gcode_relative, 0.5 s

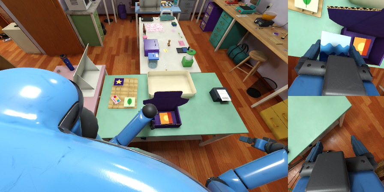R 488 -459 174, 42 0 -91, 0 -100 0, 94. L 391 160 133, 32 18 -93, 51 -86 1, 93. Base. Head 28 56. Camera 92 33 838, 49 26 -83, 47 -88 0

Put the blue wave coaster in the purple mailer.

T2 G91 G1 X59.0 Y-91.3 Z-36.9 A-7.3 B-7.3 C0.3 S83.9
